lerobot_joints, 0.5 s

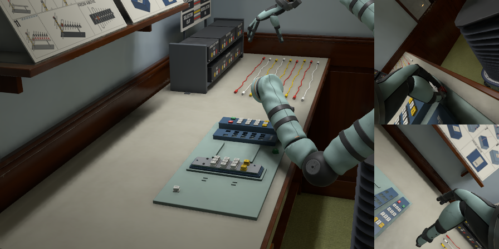R joints 127 71 -81 113 -123 98 -138, 517 -136 1095, 0 0 -100, 100 0 0, 81, tips 13 -10 103, 18 89 104, 3 90 105. L joints 52 13 -24 101 113 -127 0, 428 -19 825, -2 -4 -100, 34 94 -4, 4, tips 13 -28 105, 13 -52 106, 6 -36 62. Torso joints 162. Base. Camera 284 1442 1429, 28 -89 -37, -96 -30 -2
{"right_j1.pos": 127.3, "right_j2.pos": 70.5, "right_j3.pos": -80.9, "right_j4.pos": 113.1, "right_j5.pos": -123.2, "right_j6.pos": 98.2, "right_j7.pos": -137.9, "right_grip.pos": 100, "right_thumb_x.pos": 12.6, "right_thumb_y.pos": -10.3, "right_thumb_z.pos": 103.3, "right_index_x.pos": 17.8, "right_index_y.pos": 89.0, "right_index_z.pos": 104.3, "right_middle_x.pos": 3.4, "right_middle_y.pos": 89.6, "right_middle_z.pos": 105.3, "left_j1.pos": 52.1, "left_j2.pos": 12.6, "left_j3.pos": -24.3, "left_j4.pos": 101.3, "left_j5.pos": 113.1, "left_j6.pos": -127.1, "left_j7.pos": -0.5, "left_grip.pos": 5, "left_thumb_x.pos": 12.9, "left_thumb_y.pos": -27.7, "left_thumb_z.pos": 104.5, "left_index_x.pos": 12.9, "left_index_y.pos": -52.0, "left_index_z.pos": 105.9, "left_middle_x.pos": 5.7, "left_middle_y.pos": -36.1, "left_middle_z.pos": 62.1, "t1.pos": 162.0, "forward.pos": 0.0, "left.pos": 0.0, "turn_left.pos": 0.0}

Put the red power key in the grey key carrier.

{"right_j1.pos": 127.3, "right_j2.pos": 70.5, "right_j3.pos": -80.9, "right_j4.pos": 113.1, "right_j5.pos": -123.2, "right_j6.pos": 98.2, "right_j7.pos": -137.9, "right_grip.pos": 100, "right_thumb_x.pos": 12.6, "right_thumb_y.pos": -10.3, "right_thumb_z.pos": 103.3, "right_index_x.pos": 17.8, "right_index_y.pos": 89.0, "right_index_z.pos": 104.3, "right_middle_x.pos": 3.4, "right_middle_y.pos": 89.6, "right_middle_z.pos": 105.3, "left_j1.pos": 58.5, "left_j2.pos": 18.1, "left_j3.pos": -24.4, "left_j4.pos": 99.9, "left_j5.pos": 123.7, "left_j6.pos": -128.5, "left_j7.pos": 0.4, "left_grip.pos": 0, "left_thumb_x.pos": 13.8, "left_thumb_y.pos": -34.7, "left_thumb_z.pos": 102.5, "left_index_x.pos": 14.0, "left_index_y.pos": -45.5, "left_index_z.pos": 103.7, "left_middle_x.pos": 5.7, "left_middle_y.pos": -36.2, "left_middle_z.pos": 57.5, "t1.pos": 162.0, "forward.pos": 0.0, "left.pos": -0.2, "turn_left.pos": 0.0}
